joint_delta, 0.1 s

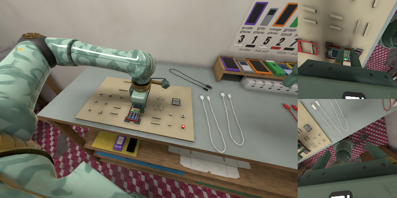R joints 143 38 -105 96 -98 121 -165, 471 -190 297, 0 0 -100, 0 -100 0, 110. L joints 105 51 -99 121 120 -101 28, 433 206 51, 0 1 -100, -96 -28 0, 19. Torso joints 254. Base. Head 28 47. Camera 173 38 438, 60 32 -73, 47 -88 0

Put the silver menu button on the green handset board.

L501414503447506507529500 B500500500 E500500
